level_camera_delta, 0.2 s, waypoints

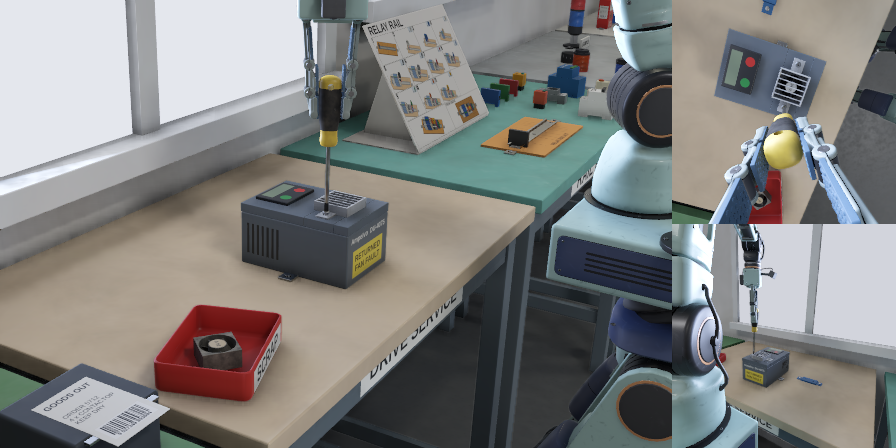R 0 320 1293, 0 100 3, 100 0 5, 31. Base. Camera 593, 1 36 93, 100 -3 0

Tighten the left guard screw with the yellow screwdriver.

R498504499500557500492 B500500500
